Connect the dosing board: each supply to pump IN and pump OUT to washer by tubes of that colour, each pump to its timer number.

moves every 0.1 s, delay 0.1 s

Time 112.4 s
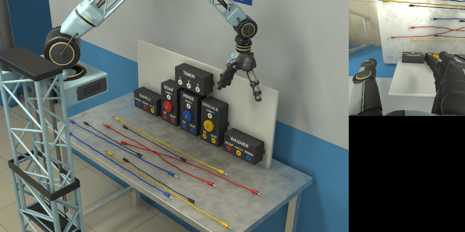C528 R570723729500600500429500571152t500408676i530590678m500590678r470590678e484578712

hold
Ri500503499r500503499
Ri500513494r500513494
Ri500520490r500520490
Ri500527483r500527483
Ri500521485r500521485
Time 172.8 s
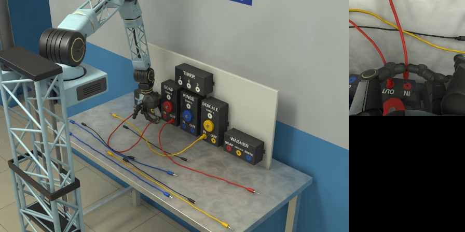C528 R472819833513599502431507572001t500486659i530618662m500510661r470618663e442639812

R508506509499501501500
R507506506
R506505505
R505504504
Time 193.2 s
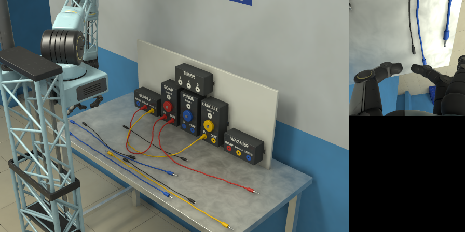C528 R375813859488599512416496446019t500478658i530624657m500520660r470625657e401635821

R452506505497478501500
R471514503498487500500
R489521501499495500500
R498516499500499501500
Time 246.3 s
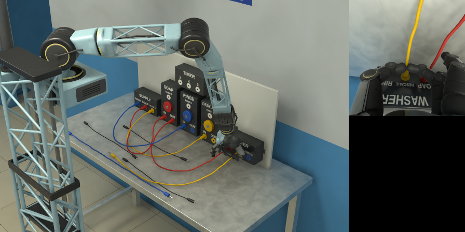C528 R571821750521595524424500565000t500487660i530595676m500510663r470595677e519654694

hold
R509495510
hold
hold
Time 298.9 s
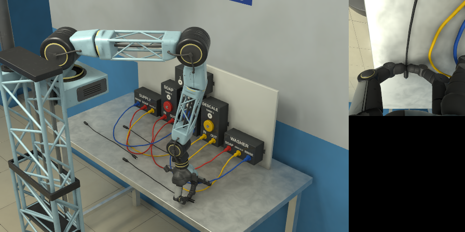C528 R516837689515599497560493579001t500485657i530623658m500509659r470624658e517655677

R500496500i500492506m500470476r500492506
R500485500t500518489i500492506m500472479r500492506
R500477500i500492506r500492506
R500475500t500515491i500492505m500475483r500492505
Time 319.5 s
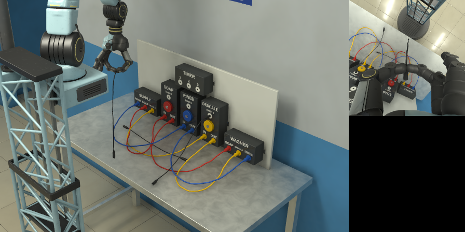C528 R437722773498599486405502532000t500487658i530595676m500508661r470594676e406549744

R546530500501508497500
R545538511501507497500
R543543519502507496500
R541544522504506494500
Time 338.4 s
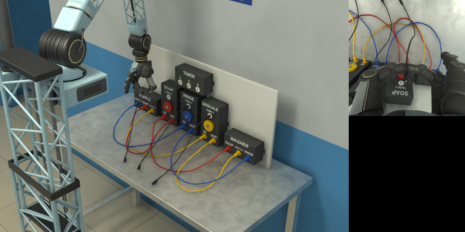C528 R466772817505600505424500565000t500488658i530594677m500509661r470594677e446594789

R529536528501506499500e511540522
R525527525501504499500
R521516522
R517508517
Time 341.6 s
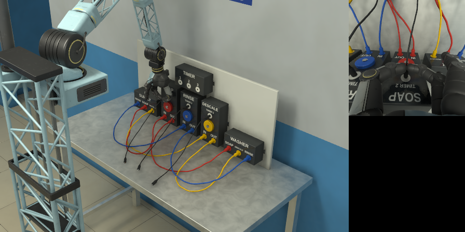C528 R485788836514598513429500571000t500487659i530595676m500509662r470595676e451611797

R507495507
R507497507
R507498507
R507498507
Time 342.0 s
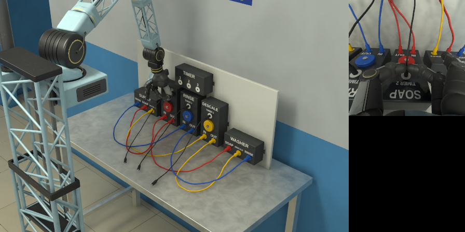C528 R485788836516598515430500571000t500487659i530595676m500509662r470595676e450611797

hold
hold
hold
R504497504t500521484i500503499m500468473r500503499
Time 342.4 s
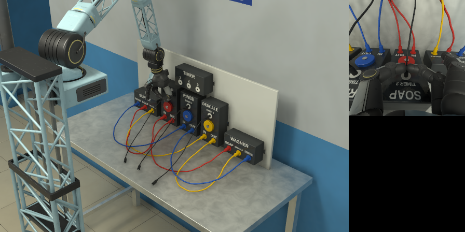C528 R486788836516597515430500571000t500487659i530595676m500509662r470595676e450612798

R502497502t500510492i500513493m500483486r500513493
R501498501t500497497i500524486m500502496r500521488
R500499500t500492499i500521487m500510498
R500499500t500491499i500515489m500511499r500516489
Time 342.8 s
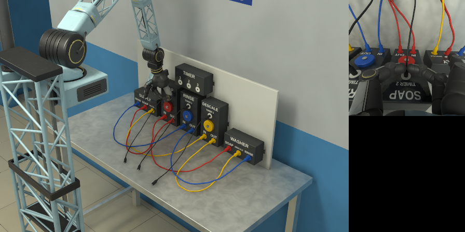C528 R486788836517597516430500571004t500485657i530616664m500512659r470613666e450611797

R499500498i500509493r500511491
R496495496t500497500m500503500
R493488493
R489483489m500499500
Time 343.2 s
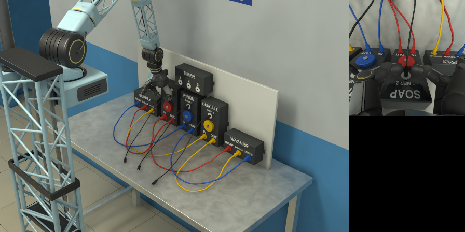C528 R485787835517597517430500571018t500478657i530624658m500520660r470621660e450610797

R486483486r500503497
R487486487
R489490489r500503497
R494494493r500503497
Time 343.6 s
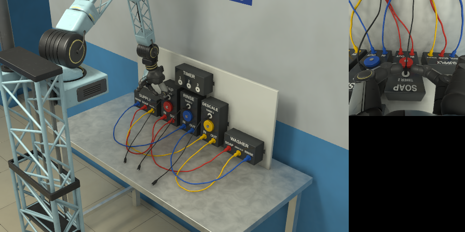C528 R479780830517597517430500571018t500478657i530624657m500519660r470619662e446603794

Rr500503497
Rr500506494
hold
hold
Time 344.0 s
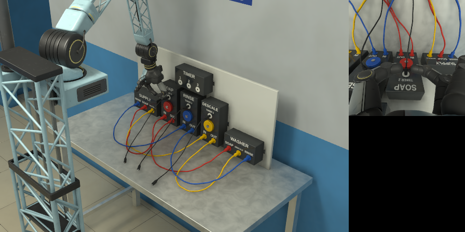C528 R478779829517597517430500571018t500478658i530624657m500519660r470618662e446601794

hold
R500498500500505500500
R500497501500511500500
R499495501500517500500
R498496498500522500500
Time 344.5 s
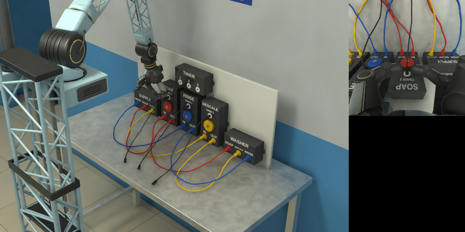C528 R479779829518597515435500576018t500478658i530624657m500519660r470619662e443601795

R495503485500524500500
R492511470500523500500
R489519456500521501500
R486524448500520501500
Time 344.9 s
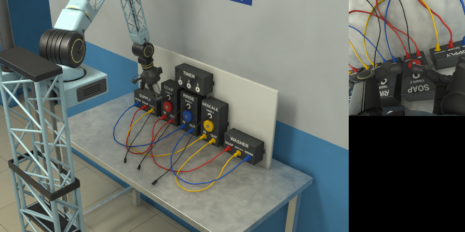C528 R476780823522597509464499593018t500478658i530624657m500519660r470619662e435602799

R485527444500520501500e532516495
R484527445501521502500e540518491
R485525447501524502500e541521489
R486523451501527502500
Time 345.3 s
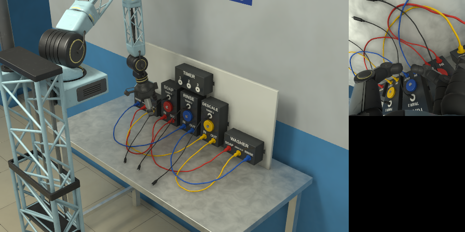C528 R470792797521598503498498600018t500478658i530624657m500519660r470619662e451610796

R488519459501529501500
R491515468501530501500
R493511474502530500500
R494510475502530500500
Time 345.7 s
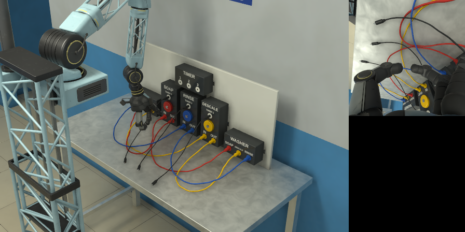C528 R466799782520598496535496594018t500478658i530624657m500519660r470619662e462617793

R494510475501529501500e531514482
R494511476501529501500e533515479
R494511476502529501500e533518476
R494510476502530500500e534517473
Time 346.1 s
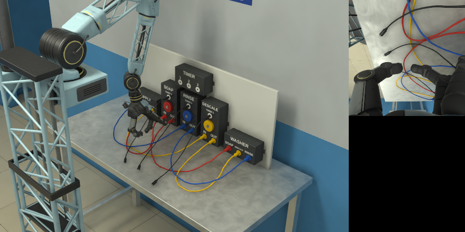C528 R463804772517598490572494569018t500478658i530624657m500519660r470619662e475623785

R494510476502530500500e536518469
R494510476502529500500e536519466
R494511476502529501500e536521462
R494510476502529501500e535521458
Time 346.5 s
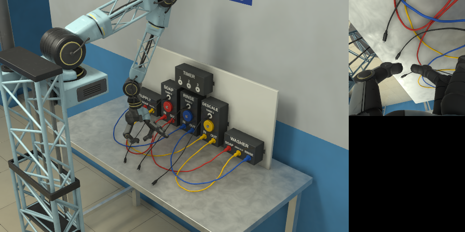C528 R460809760511598487596493527018t500478658i530624657m500519660r470619662e493633769

R494511478501527501500e533523457
R495514481501523500500e528526462
R498520488501514500500
R498523495501506500500
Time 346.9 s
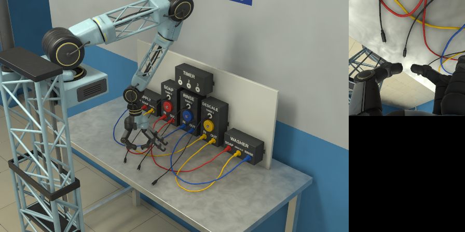C528 R458814751506599485599493490018t500478658i530624657m500519660r470619662e505644754

R499516499
hold
hold
hold
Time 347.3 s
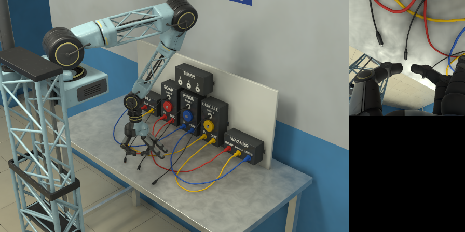C528 R458820751505599486599493487018t500478658i530624657m500519660r470619662e506648754

hold
R501510503
R501521506
R502528508
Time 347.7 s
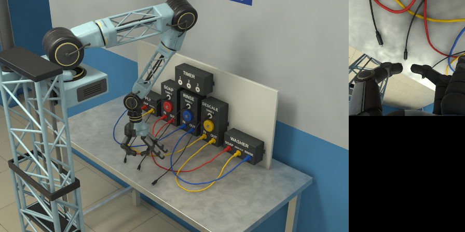C528 R458822751505599486599493487018t500478658i530624657m500519660r470619662e506652755

R502528508
R501524505499500500500
R501518502e500518502
R501515501e503516498
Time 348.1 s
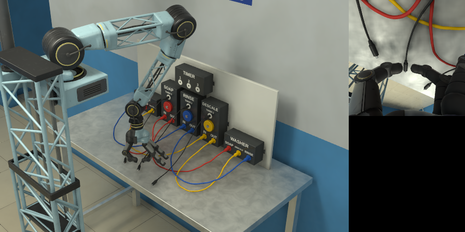C528 R459833754505599485599493487018t500478658i530624657m500519660r470619662e505662758

R500514499e502515497
R500509500e501508500
Re501501499
Rt500502501m500497500
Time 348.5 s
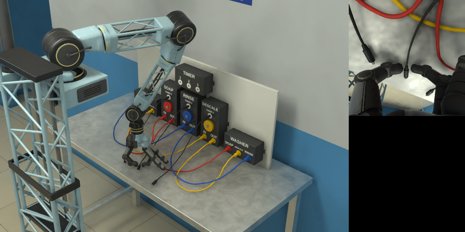C528 R459838754505599485599493487017t500479657i530624657m500519660r470619662e505665758

R500501499t500504501m500496500
R500501499500500500500m500496500
Rt500503501m500496500
Rt500503501m500496500
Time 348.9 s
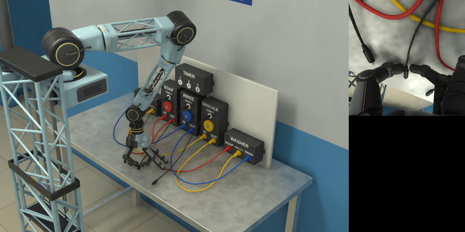C528 R459838754505599485599494488010t500482657i530624657m500516660r470619662e505665757

Rm500496500
Rt500503501m500496500
Rt500503501m500495501
Rt500499501m500499500
